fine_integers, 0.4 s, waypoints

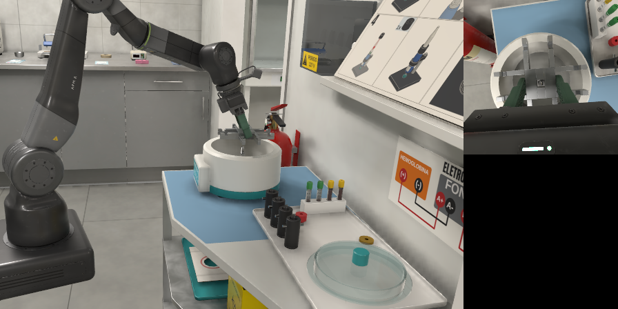R 626 -28 172, 37 -13 -92, -30 -95 1, 51. Base. Camera -16 -1128 532, 45 83 -32, 88 -46 5
62643,-2753,17174,29737,-4606,6045,5063,0,0,0

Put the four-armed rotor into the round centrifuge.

62568,-2036,15374,29876,-4094,6062,3776,16,3,-1
